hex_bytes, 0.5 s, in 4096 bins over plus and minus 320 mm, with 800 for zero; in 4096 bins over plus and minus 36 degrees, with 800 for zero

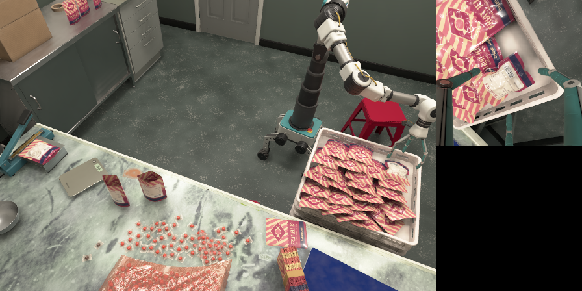R 981 1260 1013, -12 96 -25, 99 12 -1, 150, tips 0 -82 199, 71 41 199, -69 40 199. Base. Camera 1349, 0 75 66, 100 0 0

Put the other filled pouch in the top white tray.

7CD7AD6297589F0AC4278800800800800800800800800800800800800
